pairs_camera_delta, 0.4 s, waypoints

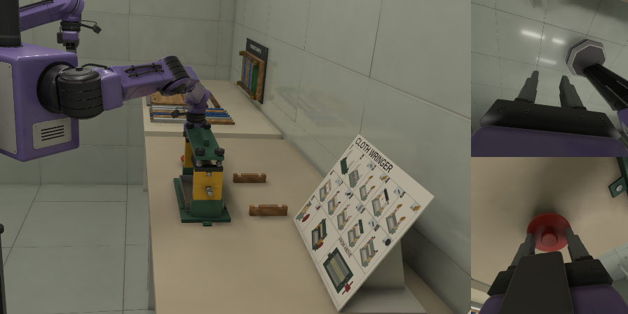R -148 -10 1752, -8 95 32, -33 28 -90, 63. L -581 -324 1751, -8 94 32, 23 33 -91, 43. Base. Camera 605, 8 -94 -32

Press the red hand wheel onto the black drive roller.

R: position x=+0 y=+1 z=+0 rotation rx=+0.1 ry=+0.2 rz=-0.2 grip=-40 | L: position x=-1 y=+0 z=+0 rotation rx=+0.3 ry=+0.0 rz=+0.1 | base forward=+0 left=+0 turn_left=+0.0
